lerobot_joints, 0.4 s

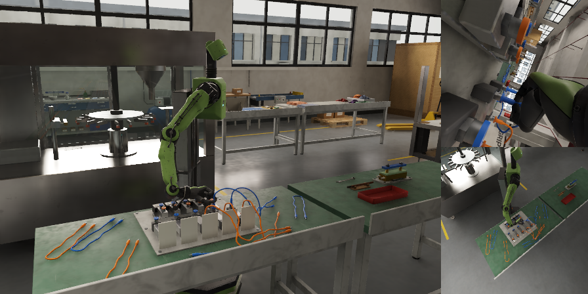R joints -39 47 50 77 -43, 218 -501 949, 95 -19 -26, 21 98 4, 0, tips 16 40 106, 19 55 108, 7 44 64, -10 42 56. Torso joints 900. Base. Camera 635 -2060 1629, -24 94 -24, 97 25 1
{"j1.pos": -38.6, "j2.pos": 47.0, "j3.pos": 49.9, "j4.pos": 76.7, "j5.pos": -43.1, "grip.pos": 0, "thumb_x.pos": 16.1, "thumb_y.pos": 39.8, "thumb_z.pos": 105.6, "index_x.pos": 18.6, "index_y.pos": 55.5, "index_z.pos": 107.8, "middle_x.pos": 6.7, "middle_y.pos": 44.5, "middle_z.pos": 63.5, "ring_x.pos": -10.0, "ring_y.pos": 42.1, "ring_z.pos": 55.9, "t1.pos": 899.7, "forward.pos": 0.0, "left.pos": 0.0, "turn_left.pos": 0.0}

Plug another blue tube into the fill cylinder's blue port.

{"j1.pos": -38.6, "j2.pos": 47.0, "j3.pos": 49.9, "j4.pos": 76.7, "j5.pos": -43.2, "grip.pos": 0, "thumb_x.pos": 22.1, "thumb_y.pos": 65.6, "thumb_z.pos": 83.6, "index_x.pos": 25.9, "index_y.pos": 28.0, "index_z.pos": 85.2, "middle_x.pos": 6.7, "middle_y.pos": 44.5, "middle_z.pos": 63.4, "ring_x.pos": -10.0, "ring_y.pos": 42.1, "ring_z.pos": 55.8, "t1.pos": 899.9, "forward.pos": -0.2, "left.pos": 0.0, "turn_left.pos": 0.0}
